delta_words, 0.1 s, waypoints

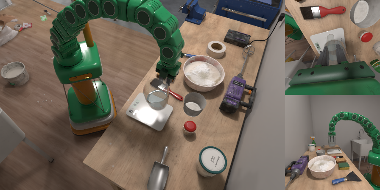R 108 740 587, -6 99 -9, 84 0 -54, 26. Camera 938, 0 82 57, 100 0 0

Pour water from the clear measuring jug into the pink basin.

R right 70 up 20 away 80 tipaway 2 cw 2 tipright 2 close 26
